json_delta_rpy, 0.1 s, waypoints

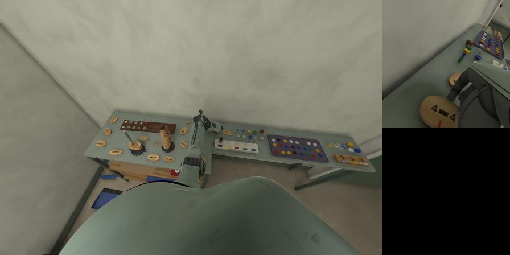R 439 -572 27, 18 -16 -97, -64 -76 0, 33, tips 19 20 137, 21 90 137, 8 54 76, -13 52 68. Base. Head -40 54. Camera 87 -48 886, 46 -38 -81, -64 -77 0

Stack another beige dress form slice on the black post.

{"arm": {"position": {"x": 33.7, "y": 40.5, "z": 32.3}, "rotation": {"roll": 0.0, "pitch": 0.0, "yaw": 5.2}, "grip": 0.16, "thumb": {"thumb_x": 0.5, "thumb_y": 3.2, "thumb_z": -0.2}, "index": {"index_x": 0.4, "index_y": -3.5, "index_z": -0.8}, "middle": {"middle_x": 0.0, "middle_y": -0.5, "middle_z": 0.6}, "ring": {"ring_x": 0.0, "ring_y": 0.1, "ring_z": 0.0}}}
